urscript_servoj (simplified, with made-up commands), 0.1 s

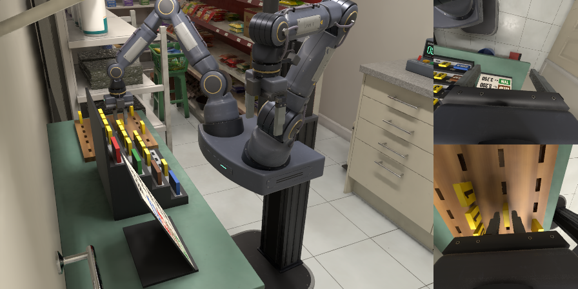R joints 40 24 11 104 -31 46 -94, 386 -433 59, 0 0 -100, -99 10 0, 26. L joints 22 -22 5 105 -17 91 -18, 241 360 331, 0 0 -100, 0 100 0, 110. Torso joints 509. Base. Camera 788 1098 724, -44 -78 -45, -87 49 0
right: servoj([0.7038, 0.4192, 0.1884, 1.8136, -0.5367, 0.8045, -1.6487])
right: rq_move(195)
left: servoj([0.3825, -0.3835, 0.0950, 1.8374, -0.2991, 1.5820, -0.3116])
left: rq_move(0)
set_torso([0.509])
set_base([0.000, 0.000, 0.0000])

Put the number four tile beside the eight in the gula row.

right: servoj([0.7054, 0.4187, 0.1885, 1.8114, -0.5354, 0.8070, -1.6520])
right: rq_move(255)
